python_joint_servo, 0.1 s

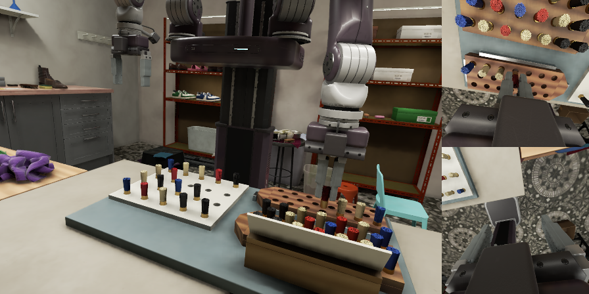R joints 3 21 25 128 0 6 -3, 317 -201 249, 0 0 -100, 0 -100 0, 94. L joints 26 58 31 74 0 16 -25, 427 365 82, 1 0 -100, 1 -100 0, 13. Torso joints 901. Base. Camera 915 362 270, -88 -39 -25, -42 91 6
right.servo_j([0.048, 0.361, 0.444, 2.237, -0.004, 0.100, -0.044])
right.gripper.move(0.094)
left.servo_j([0.449, 1.015, 0.542, 1.298, 0.004, 0.278, -0.440])
left.gripper.move(0.013)
torso.move(0.901)
base.move(0.000, 0.000, 0.000)

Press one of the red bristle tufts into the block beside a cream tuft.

right.servo_j([0.048, 0.362, 0.443, 2.236, -0.004, 0.101, -0.044])
left.servo_j([0.447, 1.036, 0.539, 1.282, 0.004, 0.277, -0.439])
left.gripper.move(0.000)
